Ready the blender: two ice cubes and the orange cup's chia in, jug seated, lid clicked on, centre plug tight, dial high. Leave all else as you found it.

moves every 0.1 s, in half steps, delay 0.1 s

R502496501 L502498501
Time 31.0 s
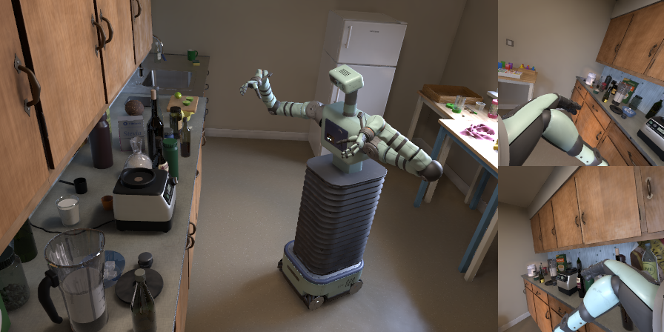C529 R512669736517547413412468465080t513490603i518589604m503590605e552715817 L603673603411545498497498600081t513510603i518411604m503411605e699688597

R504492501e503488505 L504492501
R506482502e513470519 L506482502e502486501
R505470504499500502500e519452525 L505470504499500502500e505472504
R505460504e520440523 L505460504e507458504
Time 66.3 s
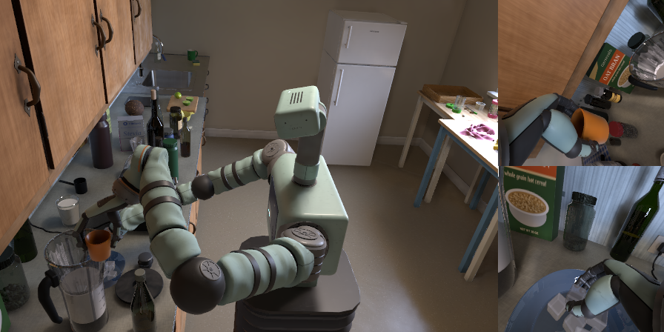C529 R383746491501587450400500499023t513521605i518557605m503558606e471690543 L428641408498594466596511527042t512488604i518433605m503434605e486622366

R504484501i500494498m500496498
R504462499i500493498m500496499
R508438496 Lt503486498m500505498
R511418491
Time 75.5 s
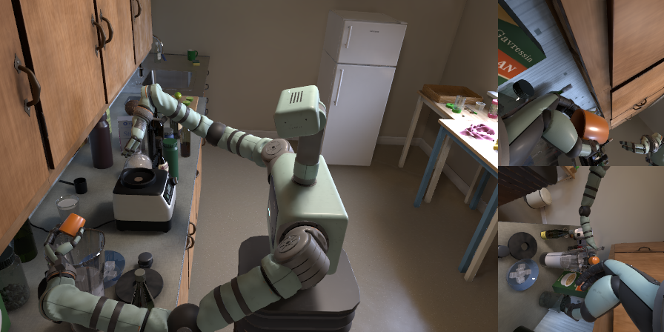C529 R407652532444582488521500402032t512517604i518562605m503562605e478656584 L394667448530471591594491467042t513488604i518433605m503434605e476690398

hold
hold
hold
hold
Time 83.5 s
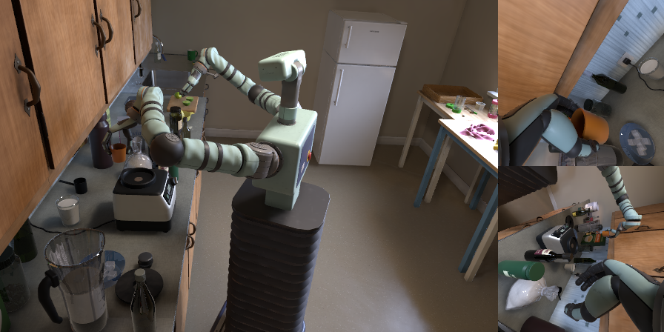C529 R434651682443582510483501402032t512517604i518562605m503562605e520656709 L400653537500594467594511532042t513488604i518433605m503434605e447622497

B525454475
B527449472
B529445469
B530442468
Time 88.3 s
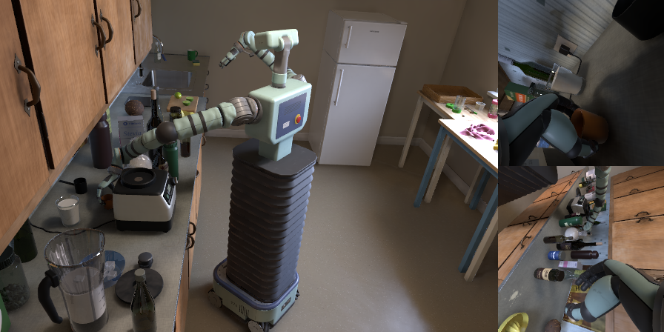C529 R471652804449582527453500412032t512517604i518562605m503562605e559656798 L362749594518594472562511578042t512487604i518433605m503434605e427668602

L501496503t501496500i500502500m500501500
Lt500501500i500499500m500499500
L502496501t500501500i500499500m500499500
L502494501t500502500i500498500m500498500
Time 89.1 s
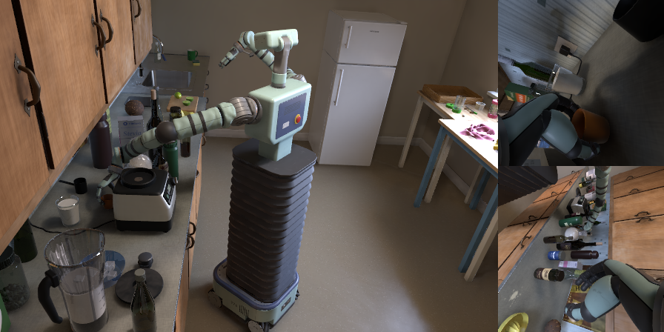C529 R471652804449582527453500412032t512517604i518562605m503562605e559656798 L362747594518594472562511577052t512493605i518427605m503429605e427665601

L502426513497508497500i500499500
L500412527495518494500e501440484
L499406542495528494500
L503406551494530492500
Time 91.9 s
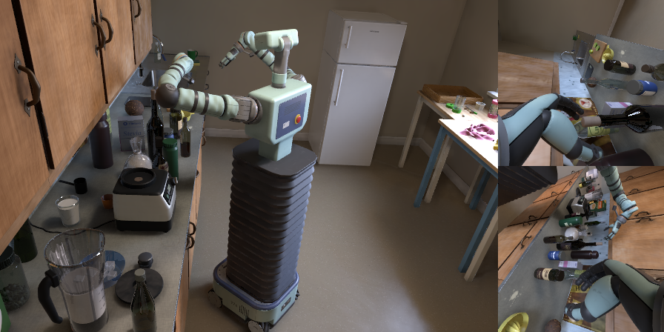C529 R471652804449582527453500412032t512517604i518562605m503562605e559656798 L406651697446584497515506401059t513496605i518425605m503426605e427629604

L512454569496560505500
L502462572496558505500
L493472575496554505500
L487488567496544505500
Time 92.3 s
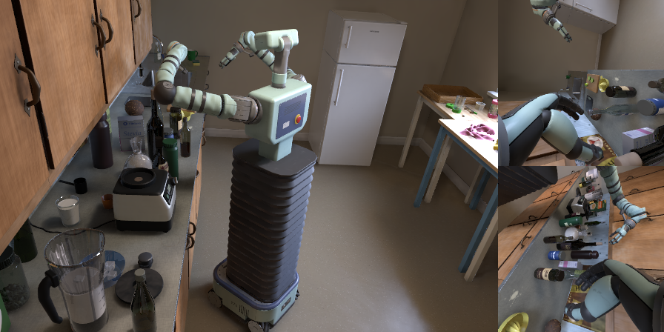C529 R471652804449582527453500412032t512517604i518562605m503562605e559656798 L408642713447583518470502405059t513496605i518425605m503426605e423631618

L486498552499532504500
L492500527499516502500
hold
hold
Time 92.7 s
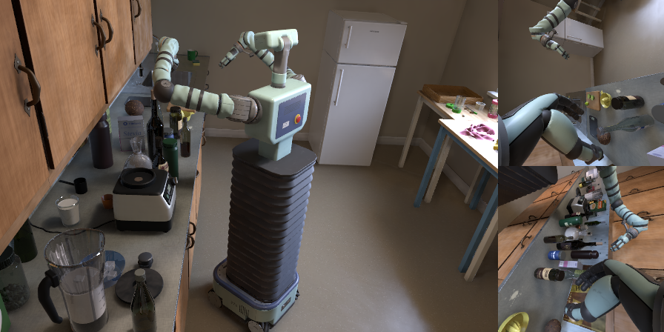C529 R471652805449582527453500412032t512517604i518562605m503562605e559656798 L405642724450583527452500412059t513496605i518425605m503426605e422633626

hold
hold
B498504502
B493512506
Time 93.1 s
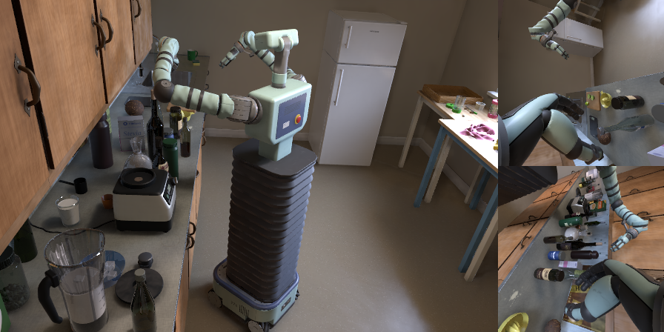C529 R471652804449582527453500412032t512517604i518562605m503562605e558656798 L406642723450582527452500412059t513496605i518425605m503426605e421633625

B489520511
B485528515
B480536519
B476542523
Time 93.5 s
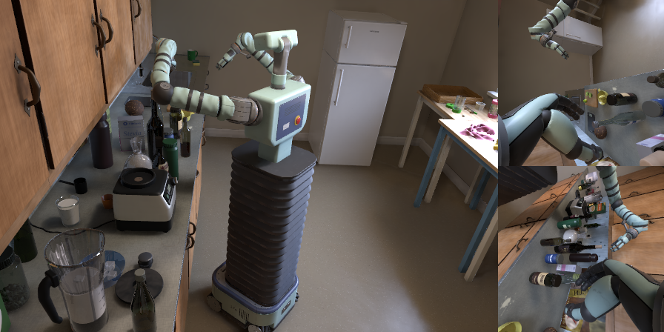C529 R464653791448582524456499410032t512517604i518562605m503562605e551656785 L402642708449582525456499410059t513496605i518425605m503426605e422633605

B473547526
B470551528
L504496501 B468555529
B467557531
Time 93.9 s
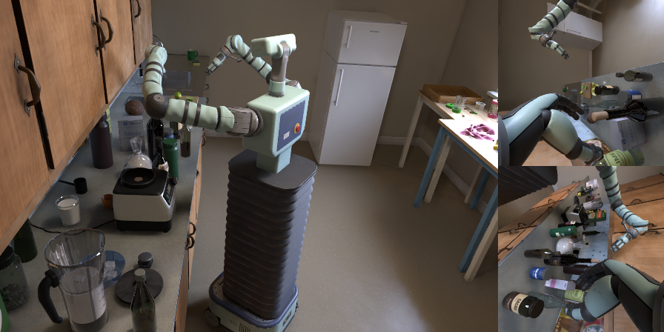C529 R452652759446582520464500407032t512517604i518562605m503562605e538656760 L396642671447582521463500407059t513496605i518425605m503426605e425633570

B467558532
B466558531
B467556530
B469553529
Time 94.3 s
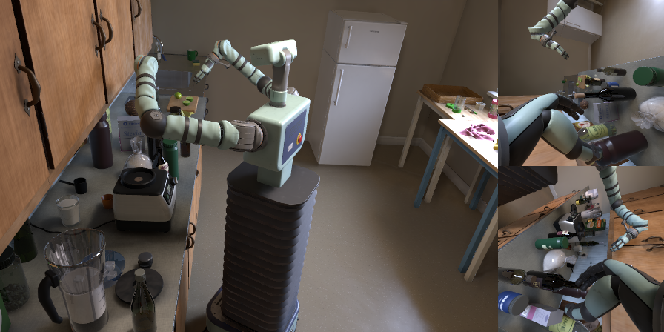C529 R440652720445582515473500404032t512517604i518562605m503562605e526656730 L394642627445582516472500404059t513496605i518425605m503426605e432633531

B471550528
B474545525
B478539521
B482532517
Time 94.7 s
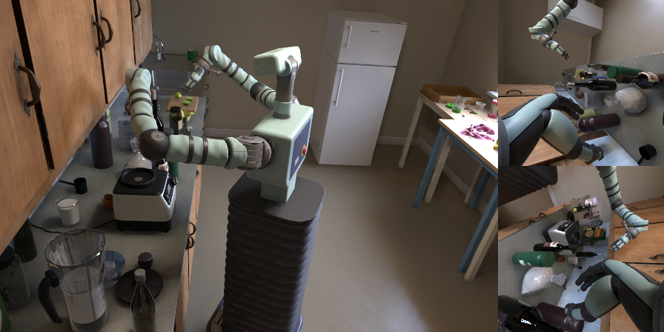C529 R433652687444582511481500402032t512517604i518562605m503562605e518656706 L395642590444582511480500402059t513496605i518425605m503426605e440633500

B486525514
B490518510
B495509505
B498505502
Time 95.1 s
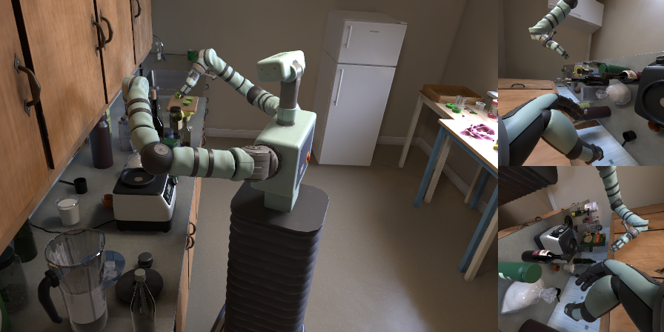C529 R431652671443582509485500401032t512517604i518562605m503562605e516656696 L396642573444582509484500401059t513496605i518425605m503426605e444633488

B499509504
B498518509
B496527514
B493536519
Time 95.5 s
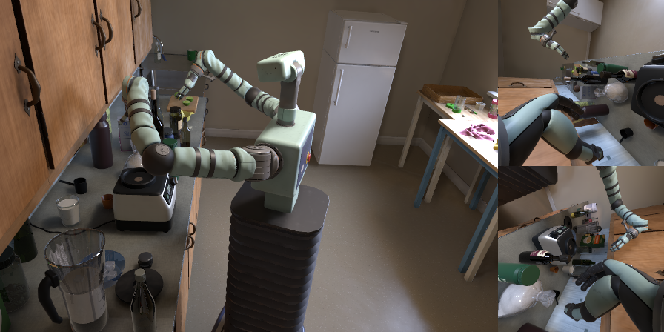C529 R428653668443582506487499401032t512517604i518562605m503562605e511656688 L395642569443582507486499401059t513496605i518425605m503426605e445633477

B492545523
B491552527
B490557530
B489561532
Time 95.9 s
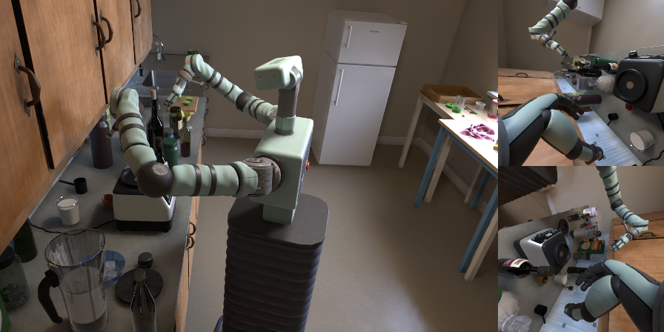C529 R418652634443582503495500400032t512517604i518562605m503562605e499656663 L393642533443582503494500400059t513496605i518425605m503426605e450633447

B488564533
B488566534
B488566534
B488564534
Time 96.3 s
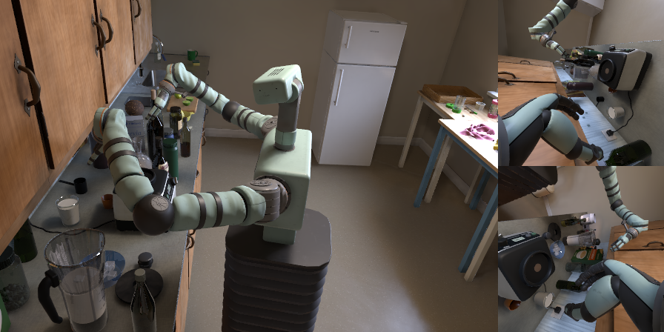C529 R409653594443582497505499400032t512517604i518562605m503562605e486656629 L394642491443582497504499400059t513496605i518425605m503426605e459633410

B488561532
B489557530
B491552527
B492545523
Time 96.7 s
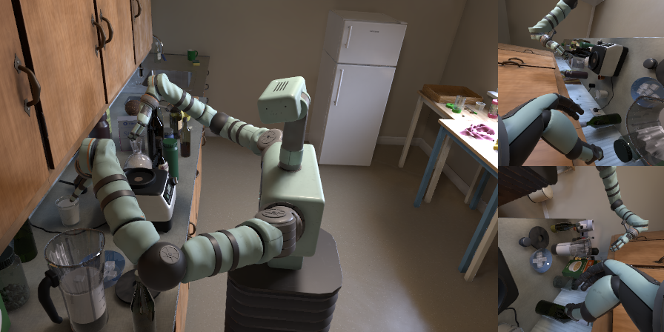C529 R404652552443582492514500401032t512517604i518562605m503562605e477656598 L399642448444582492514500401059t513496605i518425605m503426605e471633377

B494537519
B495528515
B497519510
B498510505
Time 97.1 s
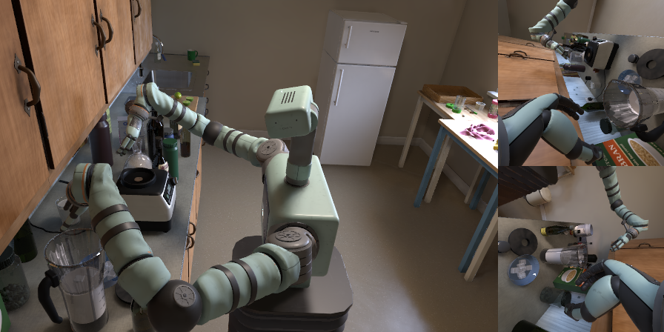C529 R403652530444582489520500402032t512517604i518562605m503562605e474656582 L404642426444582489519500402059t513496605i518425605m503426605e478633361

hold
hold
hold
hold
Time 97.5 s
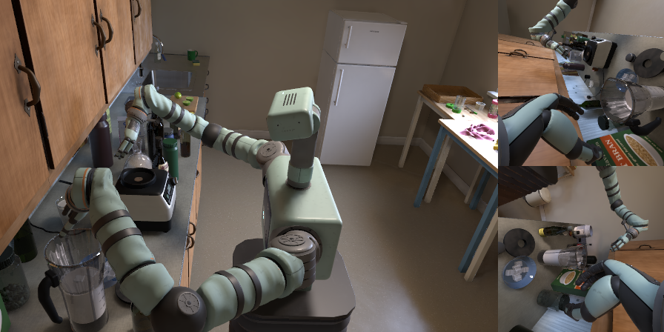C529 R403652529444582488520500402032t512517604i518562605m503562605e474656581 L404642425444582488520500402059t513496605i518425605m503426605e479633360

hold
hold
hold
hold
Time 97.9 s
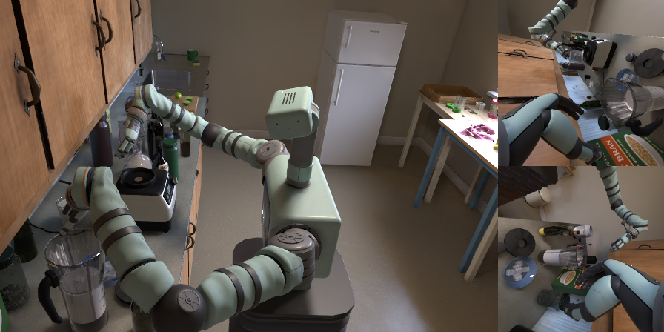C529 R403652529444582488520500402032t512517604i518562605m503562605e474656581 L404642425444582489520500402059t513496605i518425605m503426605e479633360

hold
R503500499t501501500 Lm500501500
R498506479t501503500 L501508503t500494500i500506500m500506500
R494514454t501507499i499497500m500498500 L499520502t500488500i500511500m500512500
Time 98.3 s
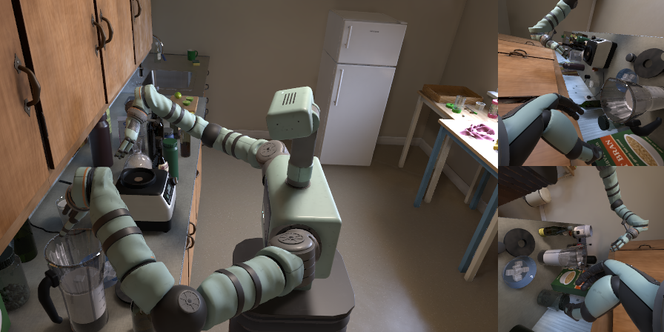C529 R403653528444582488520500402032t513517604i518562605m503562605e473657580 L404642425444582489520500402058t513496605i518425605m503426605e479633360

R489520429t500501500i499500500m501500500 L495532503i500511500m500512500
R484526411t500504500i500497500m500498500 L494538505t500490500i500510500m500505500
R484530405t500498500i500499500 L494546506500498500500t500497500i500506500m500504500
R486532405500498500500 L493552508t500497500
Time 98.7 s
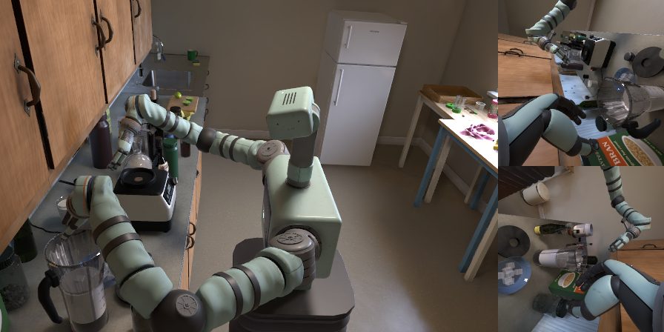C529 R399659512444582488520500402026t513521604i518560605m503561605e467660571 L403650426444582488520500402033t513484605i518439606m503437605e478638360

R486530405 L493554510t500497499i500504499
R486530405 L494554513t501487497i500509498m500505499
R488530406 L494552513499498502500t500499500i500499500m500501500
R488530406 L493550510
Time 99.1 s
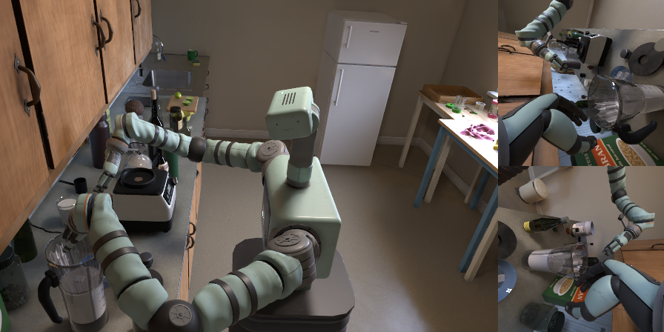C529 R395666491444582488521500402028t513519604i517559605m503560605e460664557 L400663429444582488521500402020t513476603i518446604m503442605e477644361

R487532408499498502500 L495546509m500498500
R486530412 L496540507
R489524427 L496530507
R494516448 L498520506
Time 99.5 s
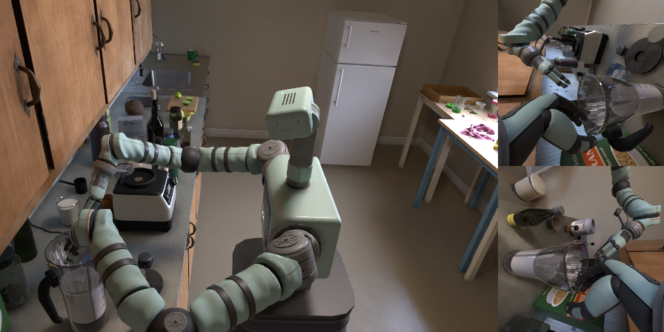C529 R391674471444582488522500402028t513519604i517559605m503560605e456665542 L398673430444582487521499402028t513481604i518440605m503440605e476650362

R500506475 L503510505
hold
hold
R503498505
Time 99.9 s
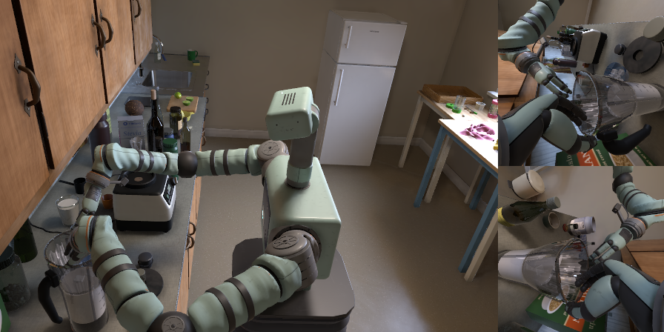C529 R390675465444582488522500402028t513519604i517559605m503560605e456665539 L398676431444582487521500402028t513481604i518440605m503440605e476651362

hold
hold
R501496503 L499496502
hold
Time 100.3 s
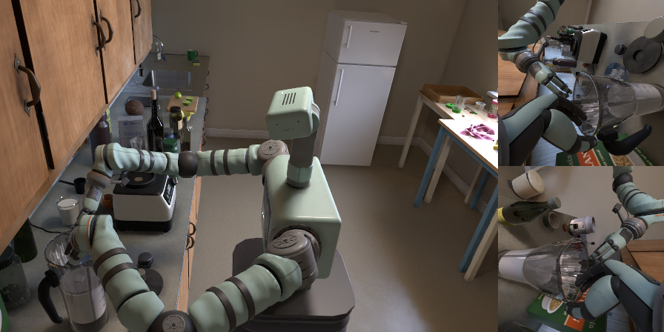C529 R390676465444582487522500402028t513519604i517559605m503560605e456666539 L398675431444582487521500402028t513481604i518440605m503440605e475651362

R501498503 L501498503
hold
R503496503
hold
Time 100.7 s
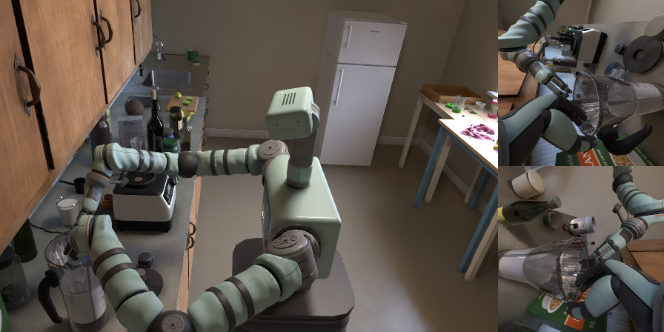C529 R390676466444582487522500402028t513519604i517559605m503560605e456666539 L398676431444582487521500402028t513481604i518440605m503440605e475651362

R504506501 L503504503
R503520503 L505520504502498501500
R505530504 L505530504
R505532504 L503532503
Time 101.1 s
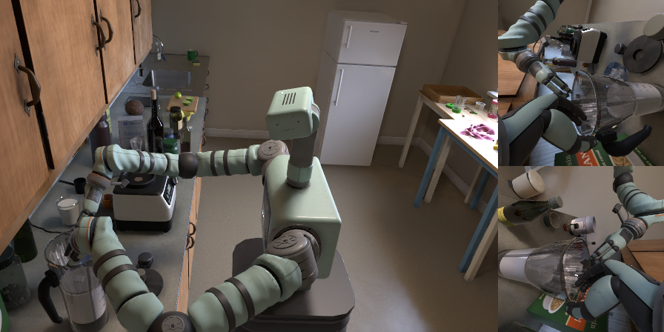C529 R390679466444582487522500402028t513519604i517559605m503560605e457668540 L398679431444582488522500403028t513481604i518440605m503440605e476653362

R503530503 L503530503
R501524503 L503526503
R504514501 L503516503
R504506501
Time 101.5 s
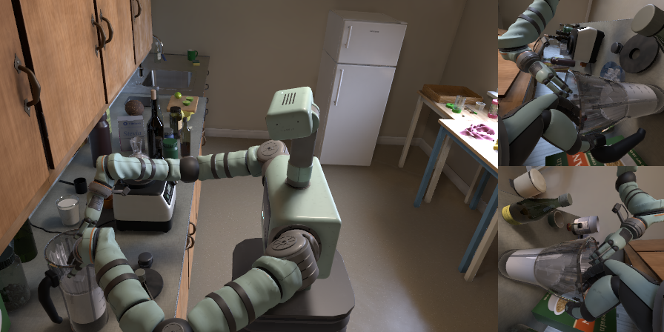C529 R390686466444582487522500402028t513519604i517559605m503560605e458672540 L398686432444582488522500403028t513481604i518440605m503440605e476657362

hold
hold
hold
hold
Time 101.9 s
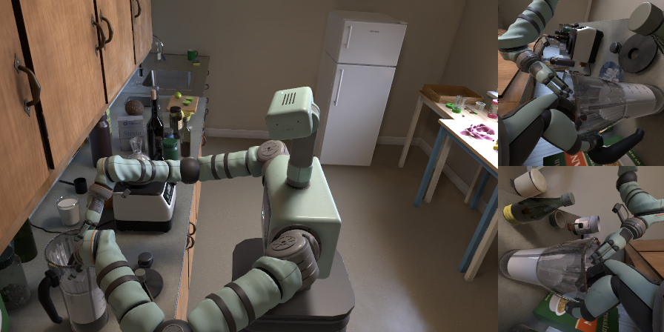C529 R390686466444582487522500402028t513519604i517559605m503560605e458672540 L398686432444582488522500403028t513481604i518440605m503440605e476657362

Rt500502500i500498500m500498500 Lt500497500i500503500m500502500
Rt500504500i500496500m500495500 Lt500495500i500505500m500505500
Lt500495500i500505500
R504496501t500503500i500496500m500495500 Lt500495500i500505500m500505500
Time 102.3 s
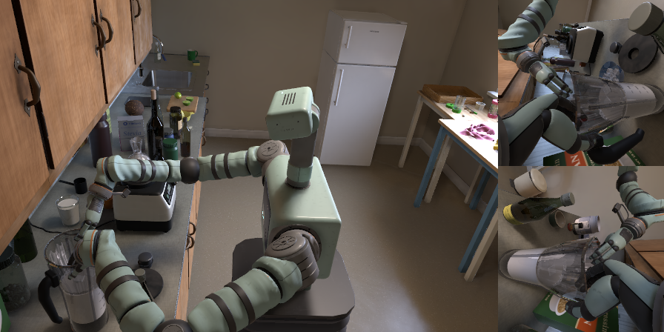C529 R390686466444582487522500402022t513522604i517557605m503557605e458672540 L398686432444582488522500403022t513478604i518444605m503443605e476657362

Rt500503500i500496500m500495500 Lt500496500i500505500m500505500
Rt500503500i500496500m500495500 Lt500496500i500505500m500505500
Rt499503500i500496500m500495500 Lt500496500i500505500m500505500
Rt499503500i500496500m500495500 Lt500496500i500505500m500505500
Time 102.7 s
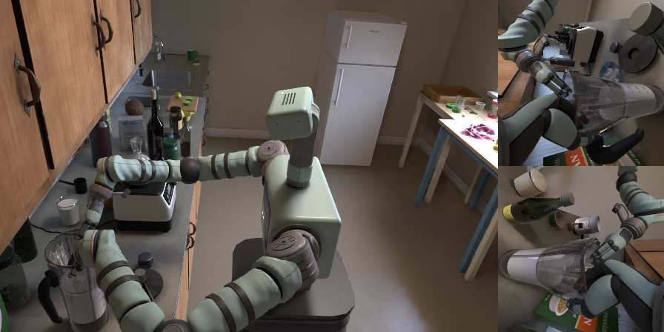C529 R390686466444582487522500402014t513525604i517552605m503551605e458672540 L398686432444582488522500403011t513473605i518450605m503449605e476657362

Rt500503500i500496500m500495500 Lt500495500i500505500m500505500
Rt500503500i500495500m501500500 Lt500495500i500506500m500505500
Rt500504500i500495500 Lt500495500i500505500m501500500
Ri501500500 Lt500499499i500503499m500502499
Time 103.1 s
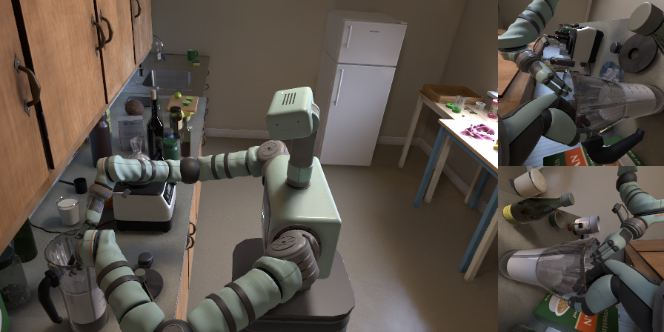C529 R390686466444582487522500402007t513528604i517548606m504548606e458672540 L398686432444582488522501403002t513468605i518455606m503453606e476657362

Rt500504500i500501499 L502498501t501484494i499511495m500507497
Rt500504500 Lt504471484i498520489m501512494
Rm499500500 Lt506463475i497525483m501514492
Rt500504500 Li497524484m501512493
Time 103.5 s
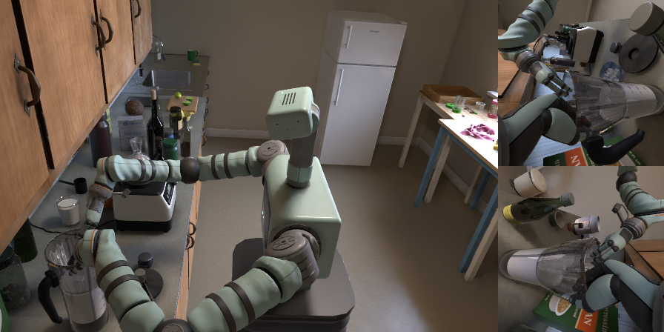C529 R390686466444582487522500402004t513533604i518550605m504549606e458672540 L398686432444582488522500403000t513467604i518457606m505455605e476657362

Rt500504500 Lt506463476i497525485m499513493
Rt501509496i500493497m500496498
Rt503522488i499484493m501491496
Rt505533478i499476488m501486493
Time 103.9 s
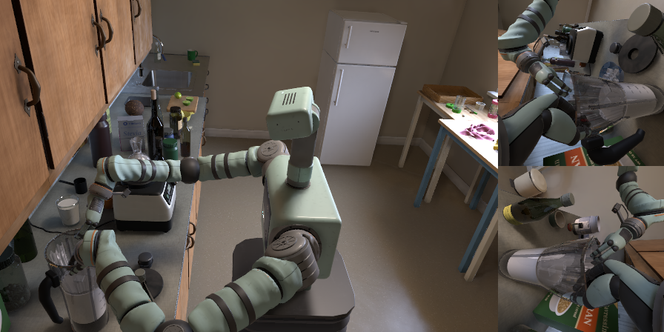C529 R391686466444582487522500402000t513536604i518549605m503549605e458672540 L398686432444582488522501402000t513466604i518457605m505455605e476657362

R501492503t505532478i499476487 L500494500
R501474503m501486493 L502476501
R506452502 L506454502
R518432504t503531479 L516430503
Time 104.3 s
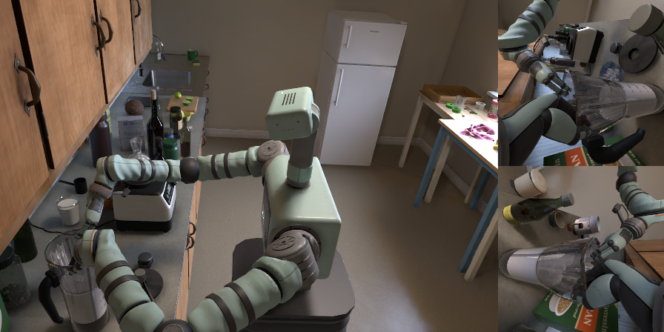C529 R390684466444582487522500402000t515538603i517548604m507548605e457670540 L398684431444582488522501402000t514466604i518457606m506455605e476655362

R530414505 L530412505i497526484m499514491
R536408505 L538406506
R536410505 L536410505
R532414504e493458496 L530412503
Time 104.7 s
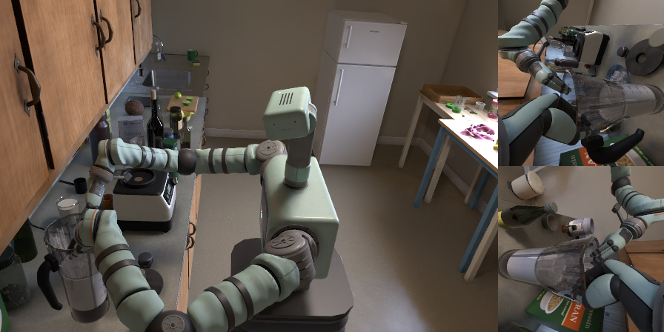C529 R394667466444582487522500402000t515537603i518547604m508547605e456660543 L402667432444582488522501402000t513466604i518457605m502455605e477645360

R528416505 L529416503
R528418505 L527416502
R530418505 L529414503
R532416504 L529412503
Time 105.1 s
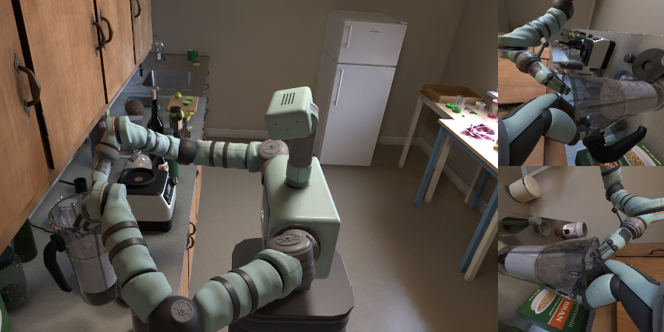C529 R400650466444582487522500402000t515537603i518547604m508547605e455650543 L408651432444582488522500402000t513466604i518457605m502455605e478635360

R532414504 L530412503
R532414504m496487493 L533414502
R534416505 L533414502
R532416506 L530414503
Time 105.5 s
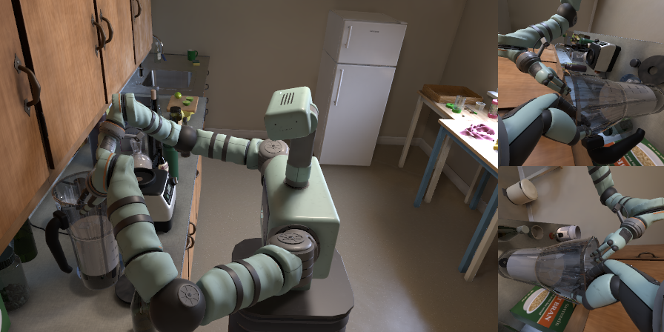C529 R405635467444582487522500402000t514537603i518547604m505548605e455641542 L412635432444582488522500402000t513466604i518457605m502455605e480628361

R527420507i499478488m503487493 L528418505
R523434505 L524432503
R519450506 L520450502
R513470504 L512470502
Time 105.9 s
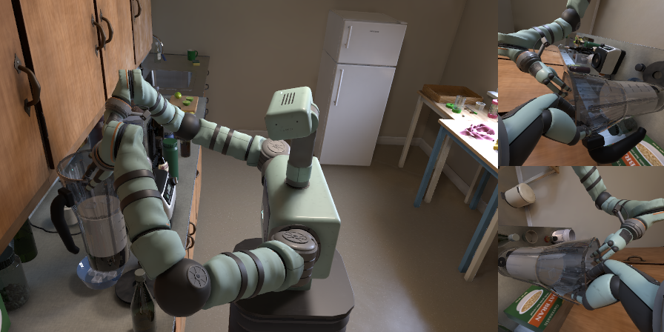C529 R410619467444582487523500403000t514537603i517547604m501548605e457628540 L418619432444582488522501402000t513466604i518457605m502455605e481618364

hold
L506492502
hold
hold
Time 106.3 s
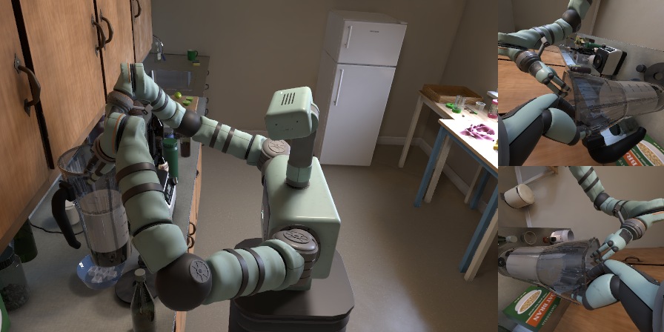C529 R411617467444582487522500403000t514537603i517547604m501548605e457627540 L418617432444582488522500402000t513466604i518457605m502455605e481618364

B500495500
B500487500
Rt502531479m503486492 B500478501
B499469501
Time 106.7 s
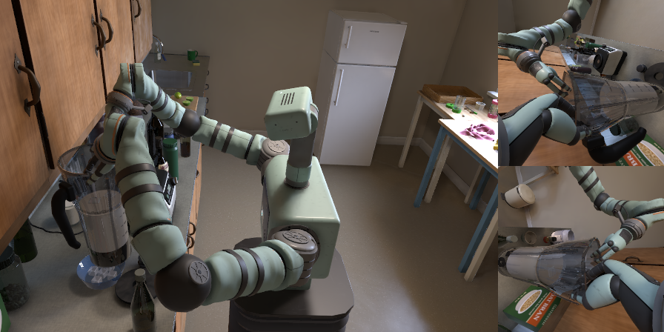C529 R411617468444582488523501403000t514537603i517547604m501548605e457628546 L418617434444582488522501402000t513466604i518457605m502455605e481618370

B499461500
B499454500
B499447501
B499442501
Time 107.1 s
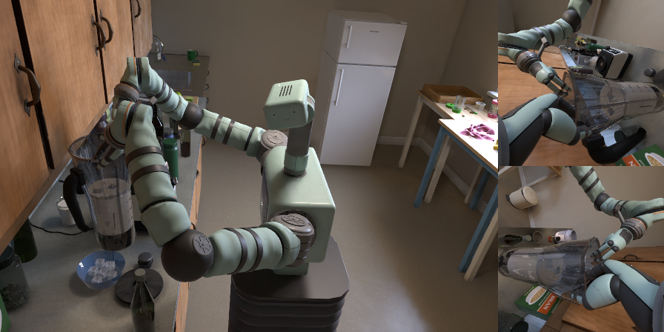C529 R410617489444582487523500403000t514537603i517547604m502548605e456628566 L418617455444582488522500402000t513466604i518457605m502455605e481618390

B499438501
B499435501
B499433502
R506492508t501531480 B499432501
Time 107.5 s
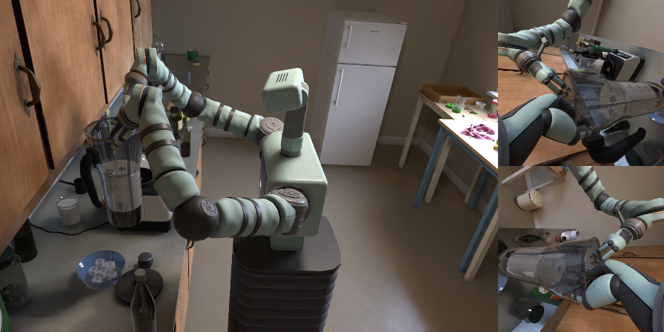C529 R410617512444582487523500403000t514537603i517547604m502548605e456627586 L418617478444582488522501403000t513466604i518457605m502455605e481618411

B499433501
B499434501
B499437501
B499442501
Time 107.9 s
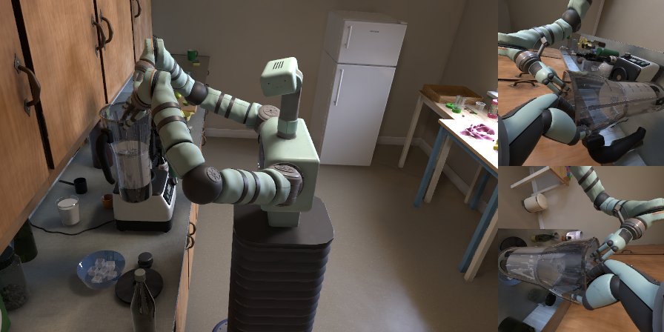C529 R409617546444582486523500403000t514537603i517547604m502548605e455627623 L417617512444582487523500403000t513466604i518457605m502455605e481618447

B499448501
B499454501
Rt500531480m502485492 B499461501
B499469501
